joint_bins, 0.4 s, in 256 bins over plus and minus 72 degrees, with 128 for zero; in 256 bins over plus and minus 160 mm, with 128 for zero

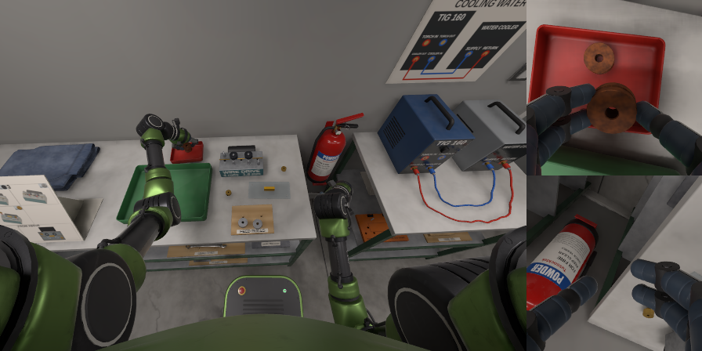R joints -7 -18 134 -42 -72 -112, 461 -257 979, 45 -5 -89, -49 82 -29, 27, tips 0 -23 145, 12 22 147, -12 22 146. L joints 19 36 65 41 -88 74, 737 373 946, 37 10 -92, 16 -99 -4, 30, tips 0 24 144, 12 -23 146, -12 -24 146. Torso joints 668. Base. Head 0 57. Camera 104 1 1660, 54 0 -84, 0 -100 0

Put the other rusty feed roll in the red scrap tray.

128 128 128 128 128 128 55 128 128 128 128 128 128 128 128 128 130 131 122 128 129 124 30 128 128 128 128 128 128 128 128 128 128 128 128 128 128 128
